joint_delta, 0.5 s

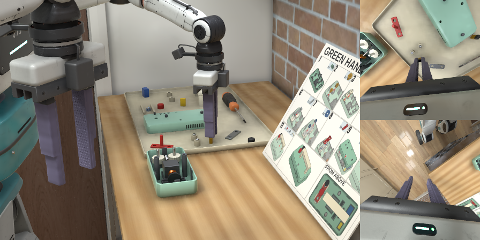R joints 148 74 -123 124 -65 101 -101, 323 -330 236, 0 0 -100, 52 85 0, 49. L joints 101 46 -116 89 98 -72 24, 508 285 38, 0 0 -100, 27 96 0, 11. Torso joints 383. Base. Camera 529 -1031 574, -7 93 -36, 100 6 -3

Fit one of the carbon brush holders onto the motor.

R499500500500500499500500 L558502510510535446496490 B500500500
